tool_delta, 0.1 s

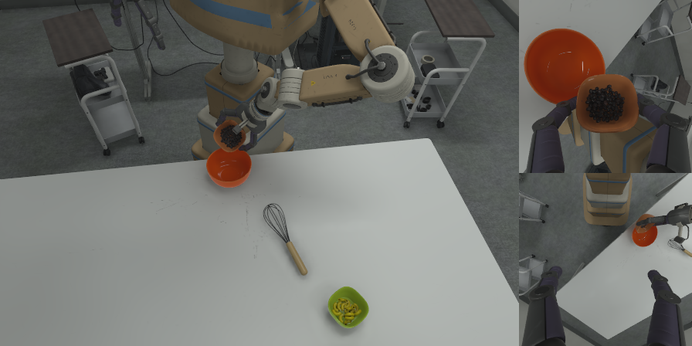R -276 486 763, 0 100 0, 79 0 -61, 126, tips 0 -74 146, 0 74 147. L -79 793 722, -53 83 18, -68 -54 50, 76, tips 0 49 146, 0 -44 147. Camera 914, 0 80 60, 100 0 0

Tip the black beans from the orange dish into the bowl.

R500500500500500500500 L506501505494496483485t500488500i500519497
